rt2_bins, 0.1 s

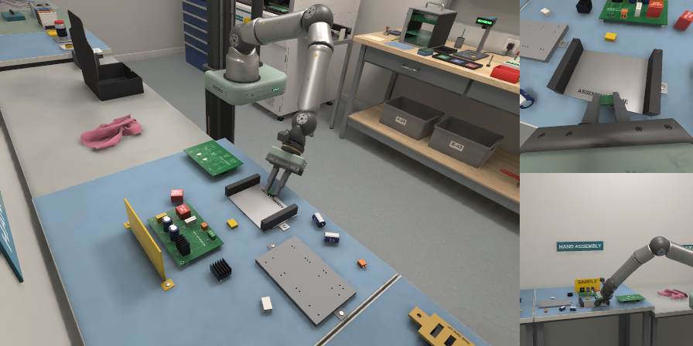R 632 -319 874, 22 -67 -71, -95 -31 -1, 21. Base. Camera 1166 -855 1485, -60 54 -59, 63 78 7

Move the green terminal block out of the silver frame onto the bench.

0 127 125 138 128 128 130 255 128 128 128
